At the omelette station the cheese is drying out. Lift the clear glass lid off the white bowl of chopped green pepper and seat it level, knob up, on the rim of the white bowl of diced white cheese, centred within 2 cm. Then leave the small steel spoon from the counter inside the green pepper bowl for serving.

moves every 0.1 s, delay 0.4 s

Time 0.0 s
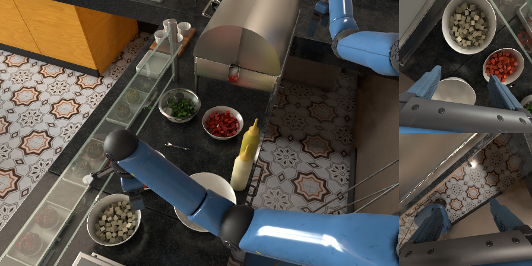C554 R627689523500600502574499568094e620649445 L454696337499600501474499597094e521663300

hold
R497495498503499501500 L500500498500497500500
R492489496507498503500 L499501495500492500500
R487483494510497504500 L498503492499488500500
R483477492512495505500 L498504490499485500500
R480474489514494507500 L498504489499482500500
R478473487515493507496 L498503489499481500500
R476472486514493507500 L498503489499482500500
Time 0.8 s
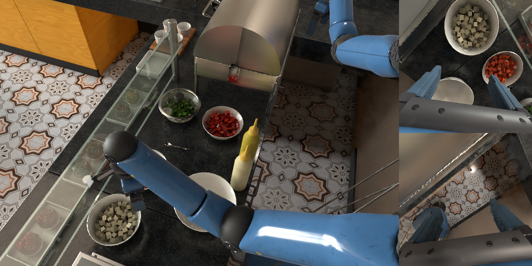C554 R623684522496599512572495569094e620654441 L453697336499600500464500593094e521663299

R474472485514493508500 L498504490498482500500
R471472483514492509500 L497504490498481500500
R468471480513491509500 L497503490499481500500
R465471476512491509500 L498503490499482500500
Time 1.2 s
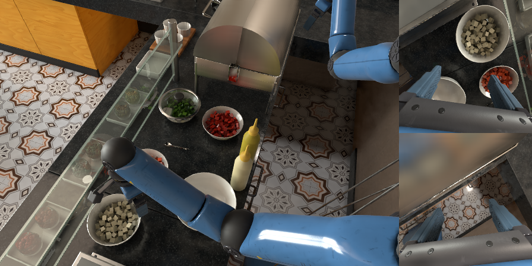C554 R615674518486594530566486574090e619661434 L452698332499600498442501582094e521664298

R463472473511490509497 L498504490499482500500
R461473472509490508500 L498503490499481500500
R460475472508491508500 L498503490499481499500
R460478471507491507500 L498504491499482499500
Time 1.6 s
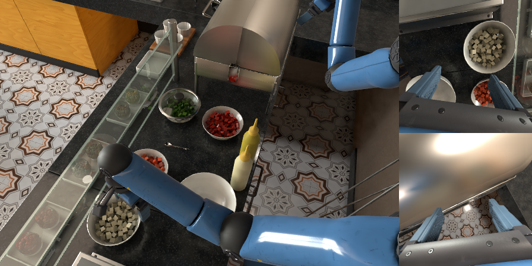C554 R599659508468582548558477578090e616670425 L451700327500600496419503559094e520664296

R459480470506491507500 L498503491499482500500
R458481469504492506500 L499503491499482500500
R459484468503492506496 L499503491499481499500
R459486468503492506500 L498503491499481499500
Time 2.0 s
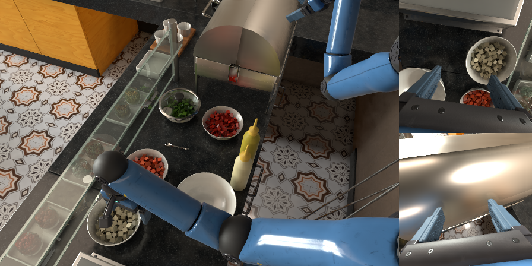C554 R582648495453571553550472582087e612673420 L450702322502600495406504533094e519664294

R458487468502492505500 L498503491499482499500
R458490467500492504500 L499503491499482499500
R458493466500493504500 L499503492499482499500
R458495466500494504500 L499503492500481499500
